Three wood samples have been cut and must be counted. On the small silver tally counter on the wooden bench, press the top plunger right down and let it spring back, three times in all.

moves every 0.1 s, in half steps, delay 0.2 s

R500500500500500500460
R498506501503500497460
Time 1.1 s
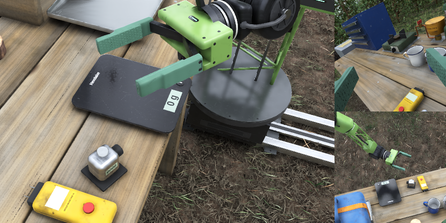C549 R492580344417507445447516583104e567479438

R498516501508500491460
R499528503512500486460
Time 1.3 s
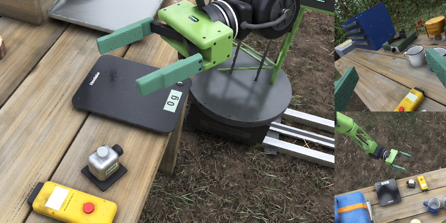C549 R492580344417508445447516583092e567479438

R501538502517500480460
R499544503520500477460
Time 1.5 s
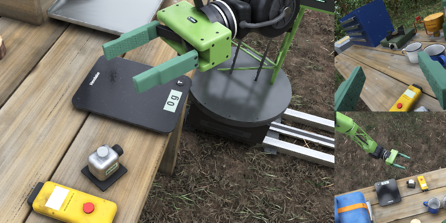C549 R492582344417512446448515584071e567479438

R499548504523500472460
R499552504524500471465
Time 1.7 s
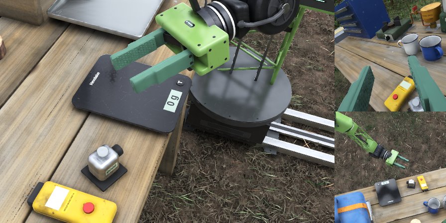C549 R492587344418522447449514585042e567478439

R502552506524500471500
R502554506524500469500
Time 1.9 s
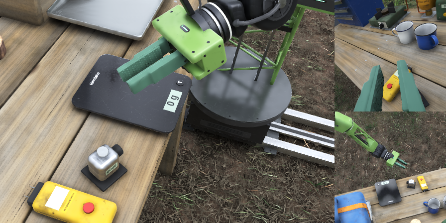C549 R492593345422538450450511586006e566477441

R502552506524500469500
R504550505524500471500
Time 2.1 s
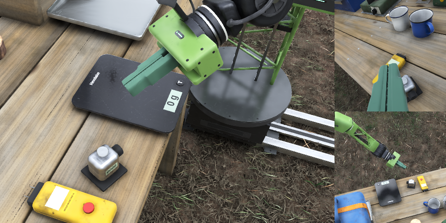C549 R492599345427550454451509587000e565477441

R504546505523500474500
R504540507519500475500
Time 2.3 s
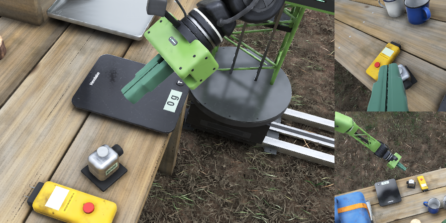C549 R492603346431559458452507588000e564477441

R502536506518500477500
R503534503517500480500
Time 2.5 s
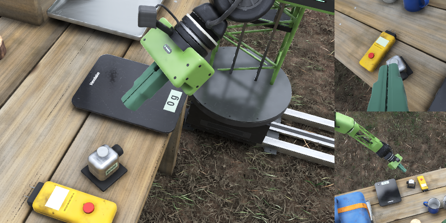C549 R493608346437568463453504588000e563478440

R504530505514500483500
R504522505510500486500
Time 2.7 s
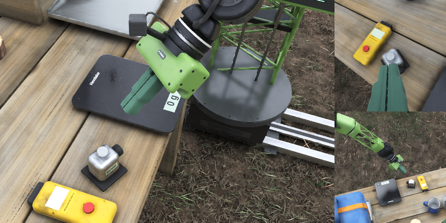C549 R493612347442575467453502588000e561479440

R501512504508500491500
hold
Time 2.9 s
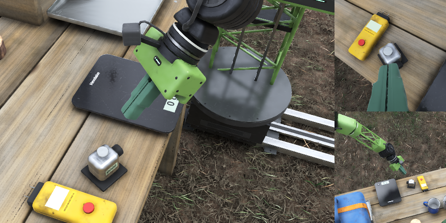C549 R493615347447579471453501588000e560480439

hold
R500500500
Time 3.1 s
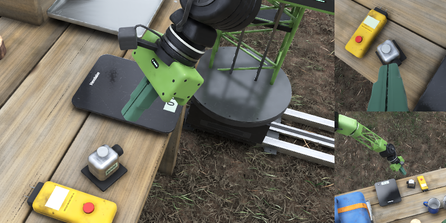C549 R493616347449582473453500588000e559481438

R497502499
R487504492
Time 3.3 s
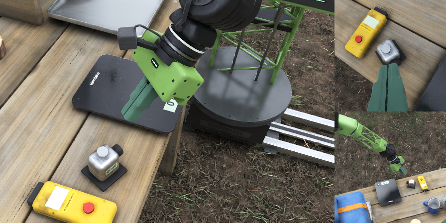C549 R493616347449582473453500588000e559481438

R473506481
R464514474
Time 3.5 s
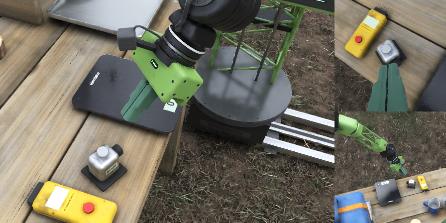C549 R492616347449581473453500588000e558482438

R461520470
R464528474
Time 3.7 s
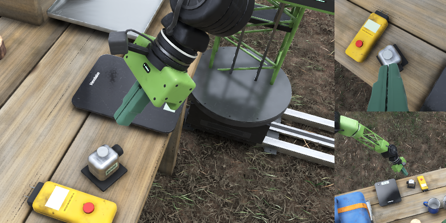C549 R490617345449582473453500588000e557483437

R467534477
R478536484
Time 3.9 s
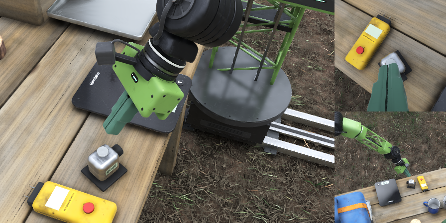C549 R485620341449582473453500588000e553488433

R489532493
R497528499
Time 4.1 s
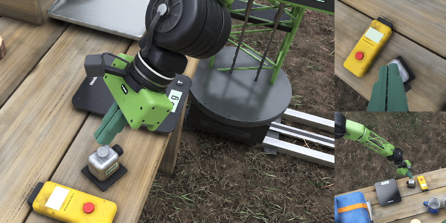C549 R482623339449582473453500588000e552490432

R498526501
R500524500
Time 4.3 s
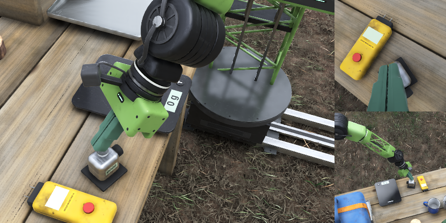C549 R482626339449582473453500588000e550492430

R500516500
R500502500
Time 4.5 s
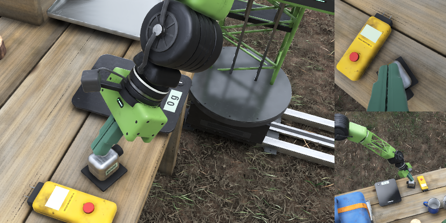C549 R481629339449582473453500588000e550494428

R500488500
R500482500
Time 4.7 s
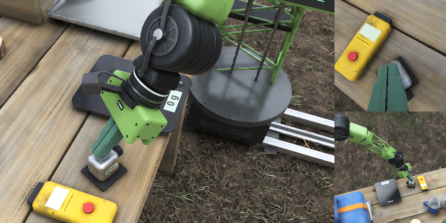C549 R481630339449581473453500588000e549495428

R500486500
R500500500
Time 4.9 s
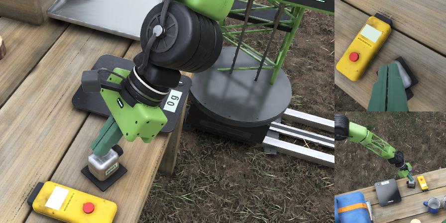C549 R482628339449582473453500588000e549494428

R500514500
R500522500
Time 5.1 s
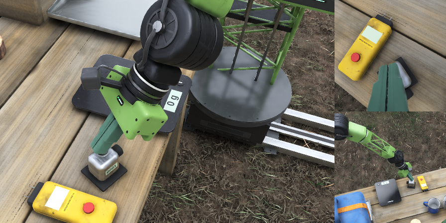C549 R482627339449582473453500588000e550493429

R500516500
R500502500
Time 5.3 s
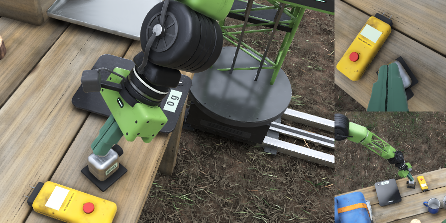C549 R481629339449582473453500588000e550494428

R500488500
R500484500
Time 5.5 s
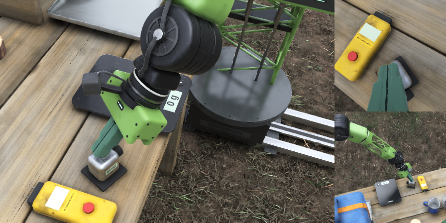C549 R482630339449581473453500588000e549495428

R500484500
R500498500
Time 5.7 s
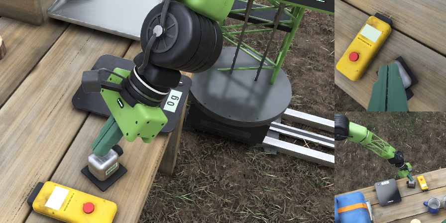C549 R482628339449582473453500588000e550494428

R500514500
R499522498
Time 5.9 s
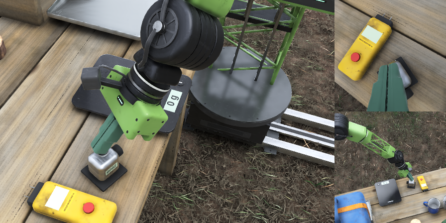C549 R482627339449582473453500588000e550493429

R500518500
R500500500
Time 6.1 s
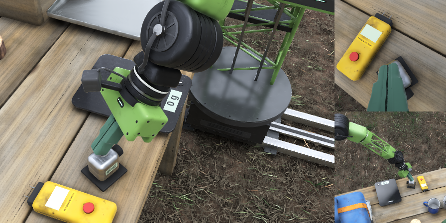C549 R482629339449582473453500588000e550494428

R500484500
R498476501
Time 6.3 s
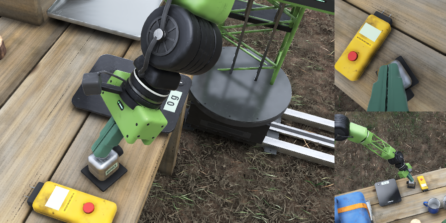C549 R482630339449581473453500588000e549494428

R498478501
R500486500
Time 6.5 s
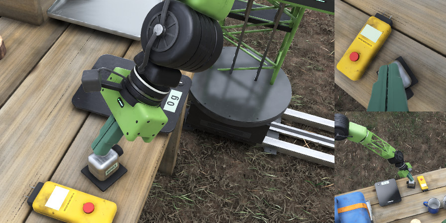C549 R482628339449582473453500588000e550494428

R502492499
hold
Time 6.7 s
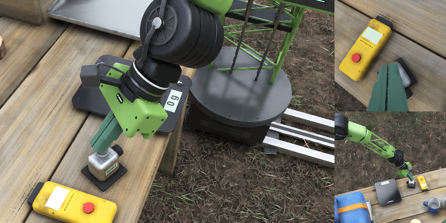C549 R481626339449582473453500588000e550493429

hold
R509482501497500505540
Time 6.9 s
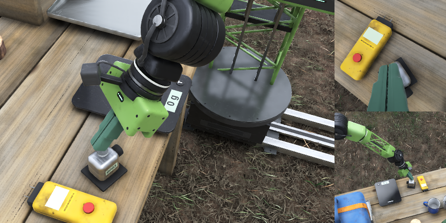C549 R482625339449582473453500588000e550492430

R521462506494500508540
R541448510493500513540
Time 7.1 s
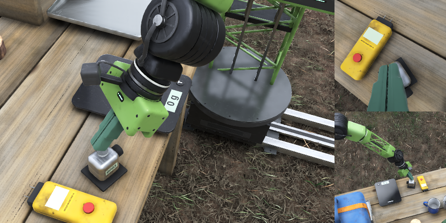C549 R482625339449581473453500588000e550492430

R553450515494500514540
R566456515492500515540
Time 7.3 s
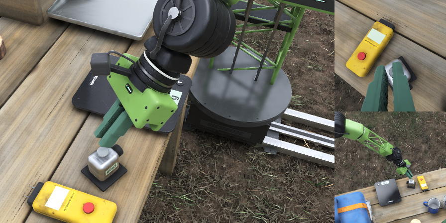C549 R485620340446579471453501588016e553489432

R569462520492500515540
R567472519494500514540
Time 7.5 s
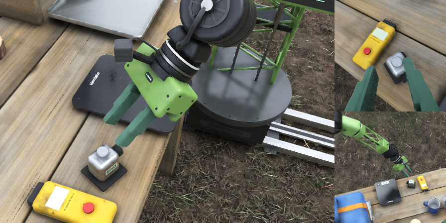C549 R493613342440574468453500588051e561483435

R560480517493500513538
R546486513495502510500
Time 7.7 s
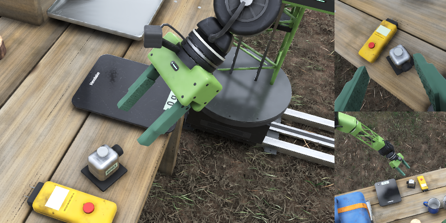C549 R500610344437569466453500588080e567480437

R534492508496502508500
R518496505
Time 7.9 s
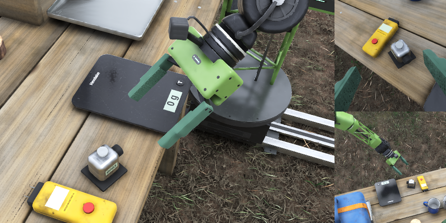C549 R504609345434567465453500588101e569478438

hold
hold
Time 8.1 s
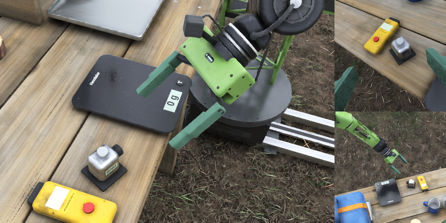C549 R508608346432565464454500589103e573477438

hold
hold
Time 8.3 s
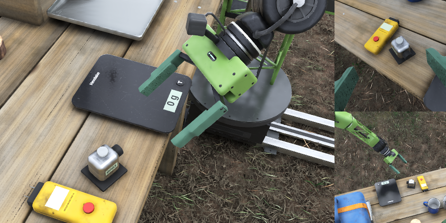C549 R508608346432565464454500589103e573477438

hold
hold
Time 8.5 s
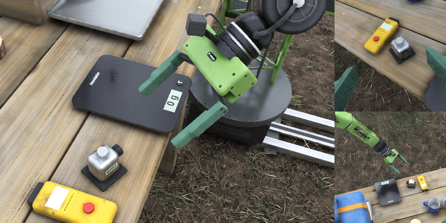C549 R508608346432565465454500589103e573477438

hold
hold
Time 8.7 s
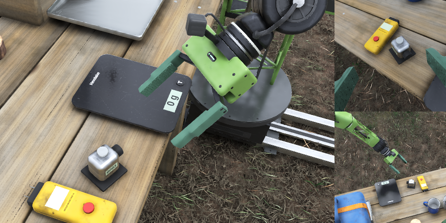C549 R508608346433565465454500589103e573477438

hold
hold
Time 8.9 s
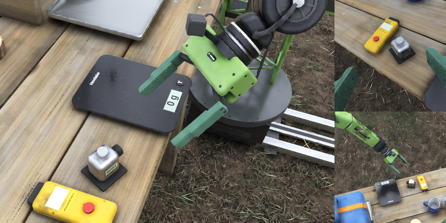C549 R508608346433565465454500589103e573477438

hold
hold
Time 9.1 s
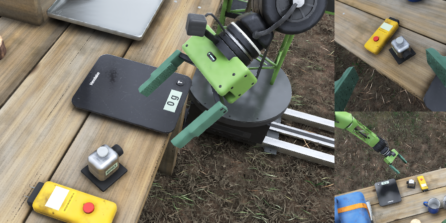C549 R508608346433565465454500589103e573477438

done
